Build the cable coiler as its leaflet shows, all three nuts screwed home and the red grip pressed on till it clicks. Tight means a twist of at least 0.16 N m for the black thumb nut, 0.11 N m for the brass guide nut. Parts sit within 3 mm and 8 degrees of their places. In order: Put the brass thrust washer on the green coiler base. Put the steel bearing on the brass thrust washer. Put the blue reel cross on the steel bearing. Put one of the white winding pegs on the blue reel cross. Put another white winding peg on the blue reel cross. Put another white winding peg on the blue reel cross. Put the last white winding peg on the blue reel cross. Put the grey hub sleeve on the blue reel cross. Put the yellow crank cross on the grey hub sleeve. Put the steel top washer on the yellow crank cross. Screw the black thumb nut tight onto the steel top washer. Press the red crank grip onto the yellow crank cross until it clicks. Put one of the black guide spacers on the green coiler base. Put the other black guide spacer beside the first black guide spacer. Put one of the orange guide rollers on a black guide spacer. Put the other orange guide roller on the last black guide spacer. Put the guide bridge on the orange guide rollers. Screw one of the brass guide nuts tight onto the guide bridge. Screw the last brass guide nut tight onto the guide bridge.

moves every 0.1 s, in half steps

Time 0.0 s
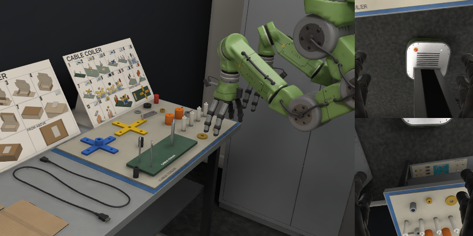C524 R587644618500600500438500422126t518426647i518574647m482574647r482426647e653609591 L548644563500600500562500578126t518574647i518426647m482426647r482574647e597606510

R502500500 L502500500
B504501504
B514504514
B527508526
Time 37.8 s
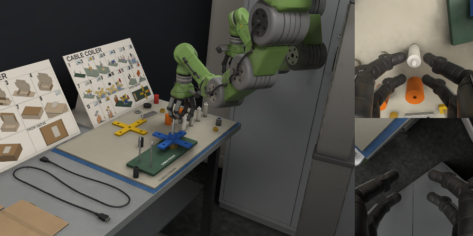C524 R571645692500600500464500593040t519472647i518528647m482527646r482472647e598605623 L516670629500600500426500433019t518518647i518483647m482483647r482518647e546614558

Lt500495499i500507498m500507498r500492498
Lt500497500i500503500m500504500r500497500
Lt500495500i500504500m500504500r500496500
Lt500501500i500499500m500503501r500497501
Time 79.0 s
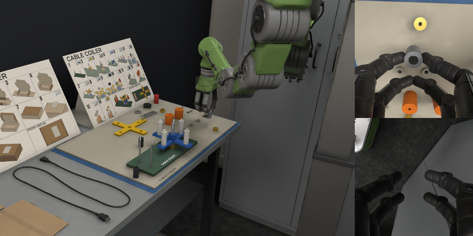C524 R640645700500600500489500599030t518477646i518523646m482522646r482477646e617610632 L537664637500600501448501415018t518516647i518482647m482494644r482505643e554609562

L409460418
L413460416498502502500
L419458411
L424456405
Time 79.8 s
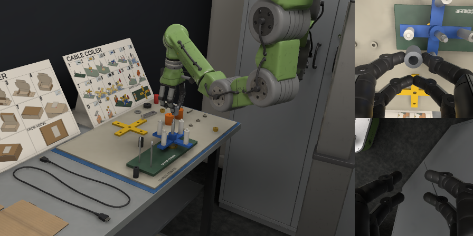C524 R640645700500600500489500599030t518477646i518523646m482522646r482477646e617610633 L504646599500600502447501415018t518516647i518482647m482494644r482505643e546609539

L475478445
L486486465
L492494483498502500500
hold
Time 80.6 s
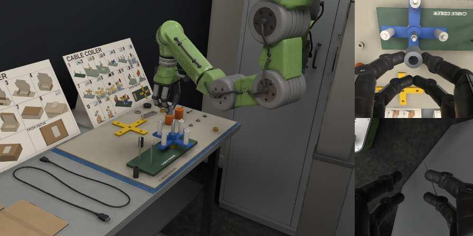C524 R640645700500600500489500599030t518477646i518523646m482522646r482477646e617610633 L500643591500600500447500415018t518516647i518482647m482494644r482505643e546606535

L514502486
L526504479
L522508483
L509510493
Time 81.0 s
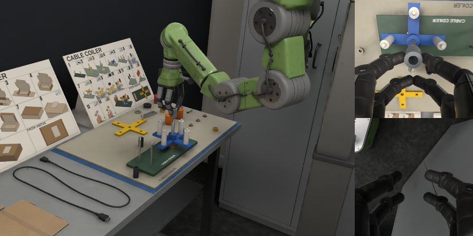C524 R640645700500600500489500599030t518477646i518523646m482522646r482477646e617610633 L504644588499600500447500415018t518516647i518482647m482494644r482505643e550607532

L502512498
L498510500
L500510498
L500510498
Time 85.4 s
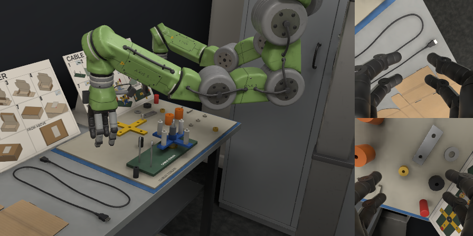C524 R489662667501600500401501511088t518448647i518552647m482552646r482449647e556606629 L459631498500600501542500409035t518525647i518475647m482475647r482525647e532593507

R431510396500474502500 L517494379498468500500
R437508393498474502500 L524492380498468500500
R442508390498474502500 L530492382498468502500
R448508389500476502500e481494476 L536494385498470500500e505488461
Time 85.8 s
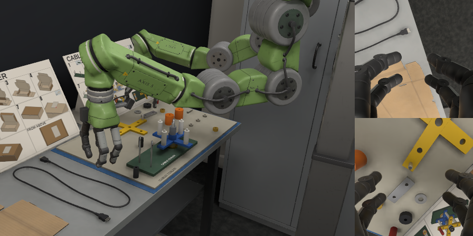C524 R474664643500600500400500491088t518448647i518552647m482552646r482449647e548603620 L464630472500600501563501422035t518525647i518475647m482475647r482525647e532592497

R460508400500478502500 L536494401498474500500e508482467
R470506417498482500500 L535494423498478500500
R481504444498488500500 L526494448498484500500
R490502469498494502500 L517496472498490500500
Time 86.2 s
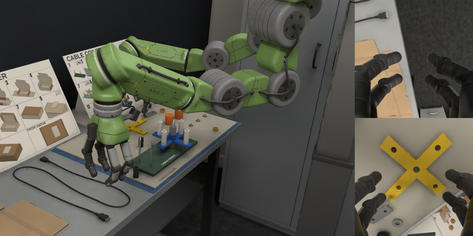C524 R466666625501600500402501478088t518448647i518552647m482552646r482449647e542601612 L470629454500600501575501434035t518525647i518475647m482475647r482525647e534590491

R496500486 L511496489
R502500498500498500500
Re498476498 L502498502500500500500
hold
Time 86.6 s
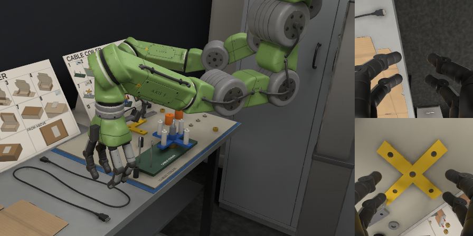C524 R465667623500600500403500476088t518448647i518552647m482552646r482449647e542600611 L471629452500600500576500435035t518525647i518475647m482475647r482525647e534590491

hold
hold
Re500482500
R504496503 L504496503
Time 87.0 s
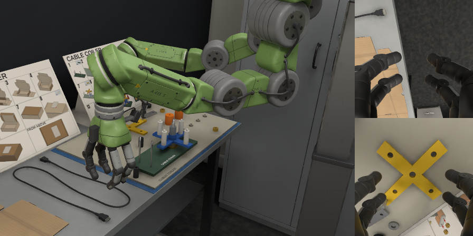C524 R465667623500600500403500476088t518448647i518552647m482552646r482449647e542600611 L471629452500600500576500435035t518525647i518475647m482475647r482525647e534590490

R507496505 L505496505
hold
hold
hold
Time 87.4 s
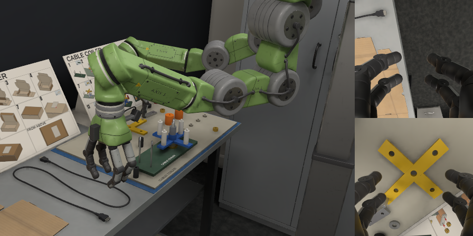C524 R466666624500600500403500476088t518448647i518552647m482552646r482449647e542601611 L471629453500600500576500435035t518525647i518475647m482475647r482525647e534590491

R502514502e498514500
R502530502e498514502
R504542502e498504500
R502544502
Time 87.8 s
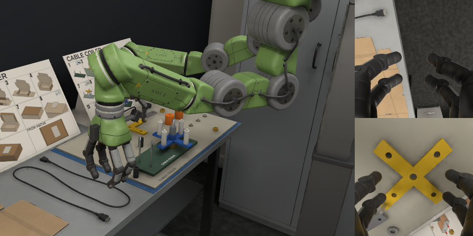C524 R466672624500600500403500476088t518448647i518552647m482552646r482449647e542603612 L471629452500600500576500435035t518525647i518475647m482475647r482525647e534590491

R504538500
R504522500
R504510500
hold
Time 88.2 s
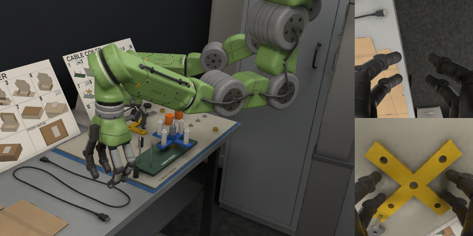C524 R466678623501600500403501476088t518448647i518552647m482552646r482449647e541602612 L471629452500600500576500435035t518525647i518475647m482475647r482525647e534590491

hold
Rt500505500i500497500m500497500r500503500
Rt500511500i500492500m500491500r500508500
Rt500513500i500488500m500487500r500512500
Ri500488500m500487500r500512500
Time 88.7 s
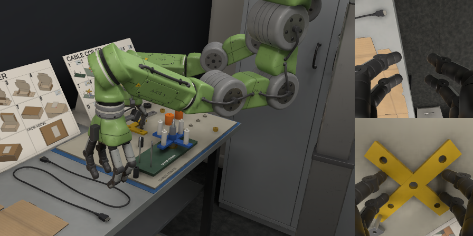C524 R466678623500600500403500476072t518457647i518545647m482544646r482455647e541602612 L471629452500600500576500435035t518525647i518475647m482475647r482525647e534590491

Rt500493500i500493500m500488500r500499500
Rt501500500i500491499r500510499
Rt500506499i500487498m500487498r500515498
Rt500510499i500487498m500487498r500517498
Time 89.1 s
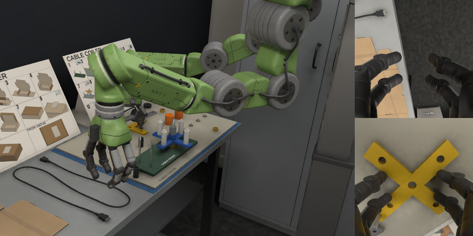C524 R465678623500600500403500476065t518457647i518538646m482538647r482458646e541602612 L471629452500600500576500435035t518525647i518475647m482475647r482525647e534590491

Rt500508499i500486498m500486498r500517498
Rt500509499i500485498m500484497r500518498
Rt500510499i500483497m500483497r500520497
Rt500511499i500482497m500481497r500521497
R506496503t501512499i500480497m500480496r500523496
R506490503t501513499i500479496m500479496r500524496
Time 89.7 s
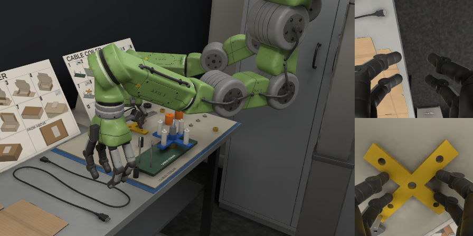C524 R466678624500600500403500476063t517459646i518538647m482538647r482459646e541602612 L471629452500600500576500435035t518525647i518475647m482475647r482525647e534590491

R506476499t501514498i500478495m500477495r500525495
R509462493t501515498i500476495m500476495r500527495
R522440479t501516498i500475495m500474494r500528495
R536420465i500473494m500473494r500529494
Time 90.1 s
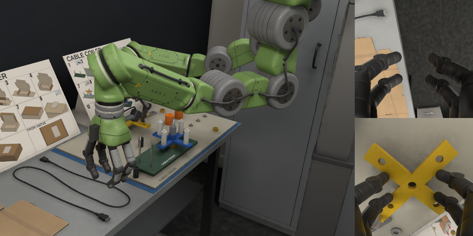C524 R469667621500600500403500476063t517459647i518538647m482538647r482460647e545605610 L471629453500600500576500435035t518525647i518475647m482475647r482525647e534590491

R549412456t501518497i500472493m500471493r500530493
R558412449500502498500
R568422443
R575434438
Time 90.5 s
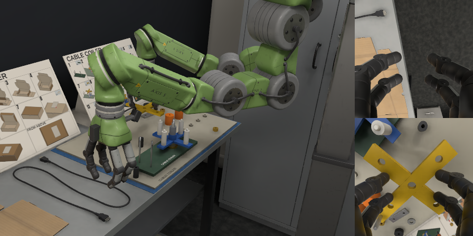C524 R482649609499600501403499477063t516459647i518538647m482537647r482460647e555609605 L471629452500600500576500435035t518525647i518475647m482475647r482525647e534590491

R585452437
R591468438
R586484447
R574496461
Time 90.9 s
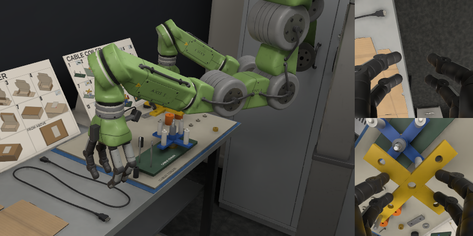C524 R500643596499600501403499477063t516459647i518538647m482537647r482460647e571610600 L471629452500600500576500435035t518525647i518475647m482475647r482525647e534590491

R551502474
R532504484
R515502494
Re514468502
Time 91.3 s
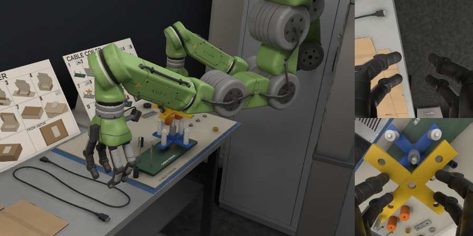C524 R506644593500600500403500477063t516459647i518538647m482537647r482460647e578609599 L471629453500600500576500435035t518525647i518475647m482475647r482525647e534590491

hold
Re512470501
Re512470503
Re512472501
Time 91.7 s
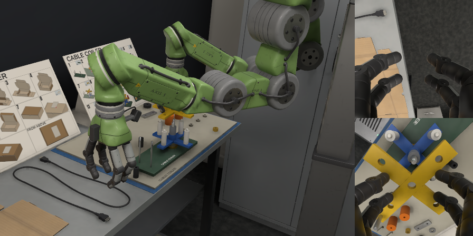C524 R506644593500600500403500477063t516459647i518538647m482537647r482460647e578609599 L471629452500600500576500435035t518525647i518475647m482475647r482525647e534590491

R504500500
R502502500
Re512472501
Re512470503
hold
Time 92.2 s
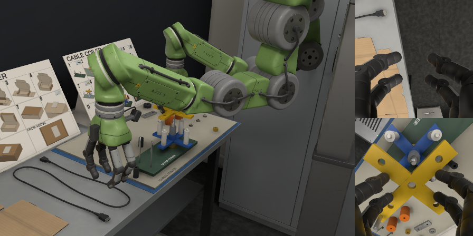C524 R506644593500600500403501477063t516459647i518538647m482537647r482460647e577609599 L471629452500600500576500435035t518525647i518475647m482475647r482525647e534590491

hold
R507502471500506502500
R510506446500508502500e506498485 Le498502500
R507506461e503496490
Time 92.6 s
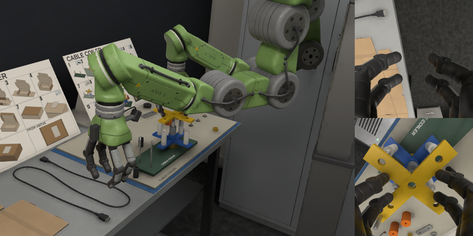C524 R507645586500600501402500481063t516459647i518538647m482537647r482460647e578610597 L471629453500600500576500435035t518525647i518475647m482475647r482525647e534590491

R505508487498502500500e500502498
R504510502e500504502
R502510504e500502502
R502510504e500502500
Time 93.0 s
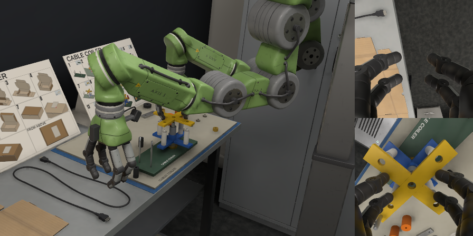C524 R507648586500600500402500481063t516459647i518538647m482537647r482460647e579610597 L471629453500600500576500435035t518525647i518475647m482475647r482525647e534590491

R504512502e500502500
R504516500e502508500
R504520500e502510500
R502512500
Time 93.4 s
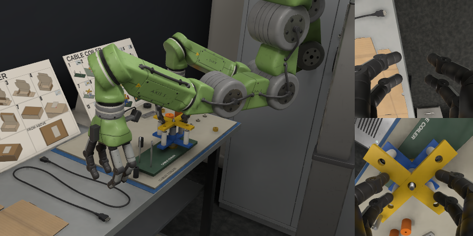C524 R507652586500600500402500481063t516459647i518538647m482537647r482460647e580612597 L471629452500600500576500435035t518525647i518475647m482475647r482525647e534591491

hold
hold
hold
R504502502
R502504502
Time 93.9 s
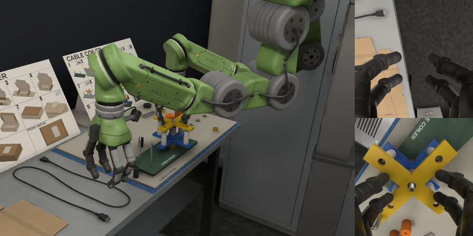C524 R507652586500600500402500481063t516459647i518538647m482537647r482460647e580612597 L471629452500600500576500435035t518525647i518475647m482475647r482525647e534591491

R502506502
R502506502
R502506502
R502506502
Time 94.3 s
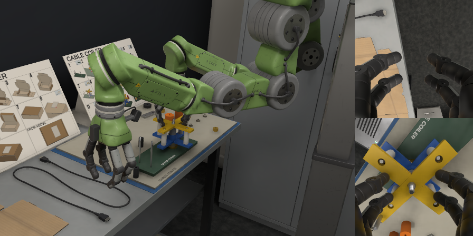C524 R507654586500600500402500481063t516459647i518538647m482537647r482460647e580613597 L471629452500600500576500435035t518525647i518475647m482475647r482525647e534591491

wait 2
R504502500m500472493
Rt502511498i500482496m500481496r500521496
Rt501499500i500501500m500500499r500503500
R502502502t501490500i500513500m500513500r500490500
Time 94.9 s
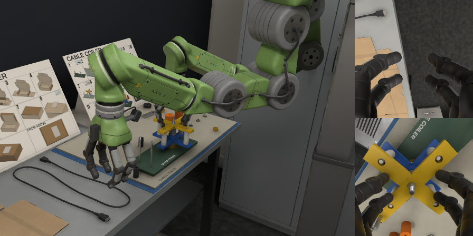C524 R507654586500600500402500481063t516459646i518538647m482537647r482460647e580613597 L471629452500600500576500435035t518525647i518475647m482475647r482525647e534591491

Rt501488500i500516500m500516500r500487500
R502498502t502488500i500515500r500485500
R498490504500502500500t502495500i500506500m500506500r500493500
R493482511500504500500t501500500i500501500r500499500
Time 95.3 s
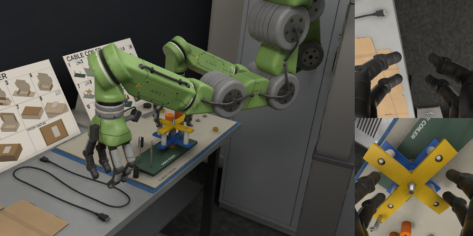C524 R507654586500600500402500482091t518446647i518553647m482552647r482446647e580613597 L471629452500600500576500435035t518525647i518475647m482475647r482525647e534591491

R481476525500510500500t500502500
R467476540500516500500
R451486560500524502500i500499500m500499500
R441498580500530502500
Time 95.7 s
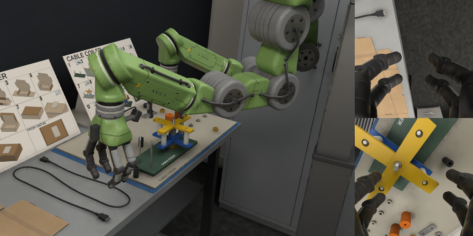C524 R499650594500600500400500494089t518448647i518553647m482553647r482447647e572610599 L471629452500600500576501435035t518525647i518475647m482475647r482525647e534591491

R440504590500530500500
R445506593500530500500
R451508597500532502500
R456508598502532504500
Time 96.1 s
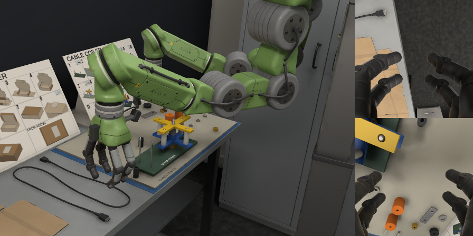C524 R486651615501600499402501517088t518448647i518552647m482552647r482447647e560608607 L471629453500600500576500435035t518525647i518475647m482475647r482525647e534591491

R462508601502530504500
R466508605500528502500
R471508606500528502500
R475508608502528502500
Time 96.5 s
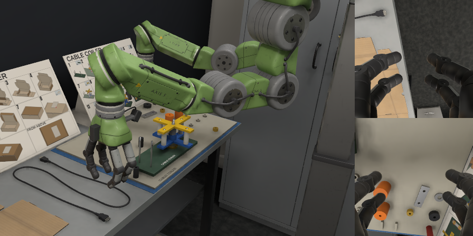C524 R478654637501600499408501539088t518448647i518552647m482552647r482447647e551604617 L471629452500600500576500435035t518525647i518475647m482475647r482525647e534591491

R481508609502528502500
R487508606502528504500
R494506595502524504500
R498504579500518502500
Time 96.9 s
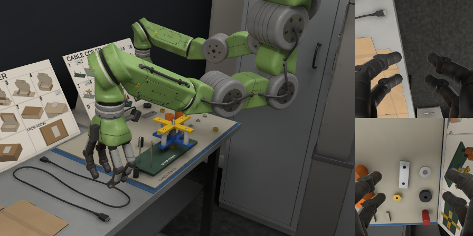C524 R474656660501600500417501556088t518448647i518552647m482552647r482447647e544597629 L471629453500600500576500435035t518525647i518475647m482475647r482525647e534591491

R499504555500512502500
R500502534502508502500
R504500514
hold
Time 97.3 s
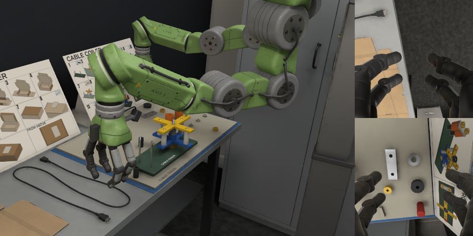C524 R473656668500600500421500562088t518448647i518552647m482552647r482447647e543593633 L471629453500600500576500435035t518525647i518475647m482475647r482525647e534591491

R504500500
hold
hold
R504508500e498504502 L502508502e496506500
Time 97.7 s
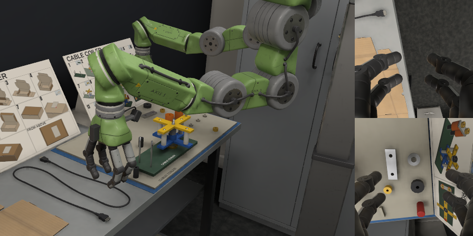C524 R473656668500600500421500562088t518448647i518552647m482552647r482447647e543593633 L471629452500600500576500435035t518525647i518475647m482475647r482525647e534591491

R504526500e498516502 L502524502e498522500
R504540500e498526502 L504540502e498536500
R502540500e498530502 L502540502e498540500
R502534500e498532502 L502534502e498536500
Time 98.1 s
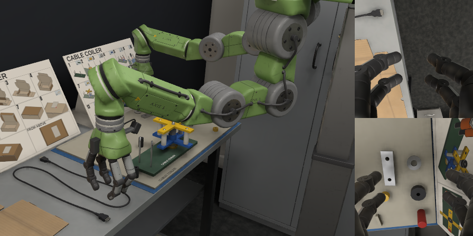C524 R473665668500600500421500562088t518448647i518552647m482552647r482447647e543598633 L471637453500600500576500435035t518525647i518475647m482475647r482525647e534597491

R502532502e498532502 L502532500e498534500
R504532502e498532502 L504532500e498534500
R504524500e498530502 L504526502e498528500
R504510500e498522500 Le496516500
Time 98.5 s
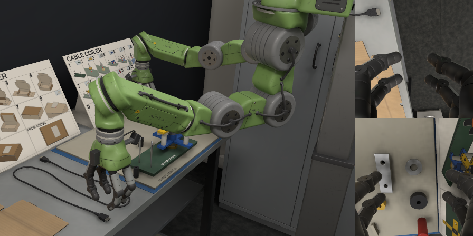C524 R473671668500600500421500562088t518448647i518552647m482552647r482447647e543606633 L471644453500600500576500435035t518525647i518475647m482475647r482525647e534604491

hold
hold
hold
hold
R502502502t500502500i500498500m500498500r500502500
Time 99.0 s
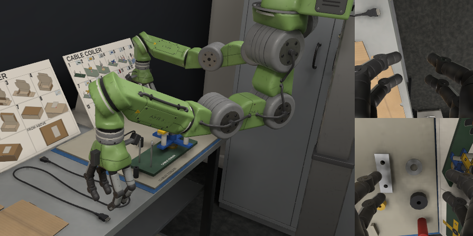C524 R473671668500600500421500562088t518448647i518552647m482552647r482447647e543607633 L471644453500600500576500435035t518525647i518475647m482475647r482525647e534605491

R502506502t500508500i500492500m500492500r500507500
R502508502t500511500i500489500m500489500r500511500
R502510500t500510500i500489500m500489500r500511500
R502514500t500506500i500488500m500488500r500511500
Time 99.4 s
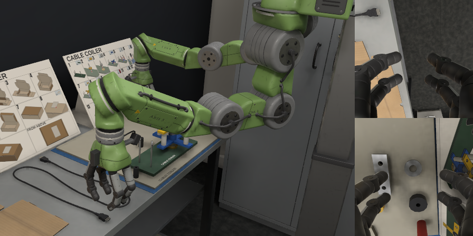C524 R473673668500600500421500562068t518458647i518542647m482542647r482457647e542607634 L471644453500600500576500435035t518525647i518475647m482475647r482525647e534605491

R504516500t500504500i500488500m500488500r500512500
R504518500t500506500i500488500m500488500r500512500
R504522500t500510500i500495500m500495500r500505500
R502518500t500511500i500495500m500495500r500506500
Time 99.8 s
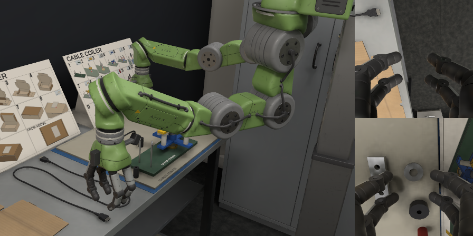C524 R473678668500600500421500562048t518466647i518530647m482530647r482469647e542608634 L471644453500600500576500435035t518525647i518475647m482475647r482525647e534605491

R502512502t500504499i500492498m500492498r500508498
Rt500501500i500497500m500498500r500503500
R504502500t500503499i500496499m500495499r500504499
R504500500t500510498i500490497m500489497r500511497
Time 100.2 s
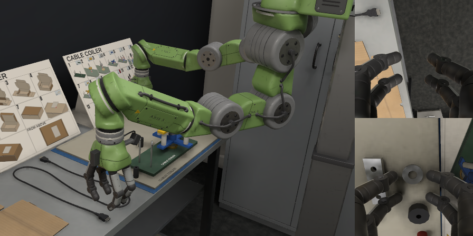C524 R473679668500600500421500562038t518471646i518525646m482525646r482474646e542607634 L471644453500600500576500435035t518525647i518475647m482475647r482525647e534605491

Rt500502500i500502500m500502500r500499500
Rt500499501i500501501m500501501r500500501
Rt500503502i500497502m500498502r500502502
Rt500510501i500490501m500490501r500510501
